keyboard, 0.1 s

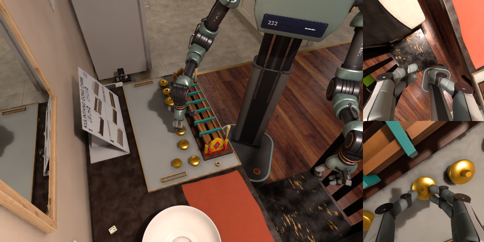R -6 989 779, 1 100 0, -21 0 -98, 23, tips 0 -20 146, 12 19 147, -12 20 147. L 537 833 405, 1 100 0, -97 1 25, 24, tips 0 21 145, 12 -20 147, -12 -20 146. Base. Camera 1800, 0 77 63, 100 0 0

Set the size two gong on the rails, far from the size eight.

R> d1 f3 x10
